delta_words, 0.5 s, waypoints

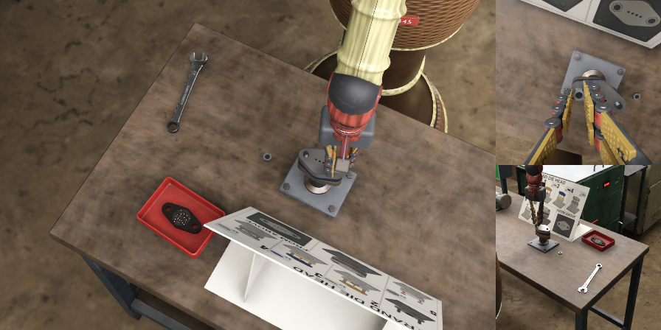R 146 1221 562, 1 100 0, -99 1 13, 16. Camera 1356, -2 91 42, 100 2 0

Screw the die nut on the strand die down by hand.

R left 2 away 1 ccw 59 open 15
